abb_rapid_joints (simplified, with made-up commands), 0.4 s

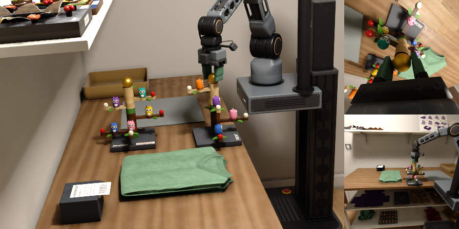R joints -53 20 95 0 65 12, 338 369 1074, 0 0 -100, -65 76 1, 44. Torso joints 524. Base. Camera 525 2159 1594, -1 -94 -34, -100 4 -8
MoveAbsJ [-52.9,19.9,94.7,0.4,65.3,11.8], v10, fine, tool0;
g_MoveTo 44.2;
Set_torso [523.5];
Set_base [0.0,0.0,0.0];

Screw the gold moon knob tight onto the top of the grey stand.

MoveAbsJ [-52.9,20.2,94.4,0.4,65.6,-42.8], v10, fine, tool0;
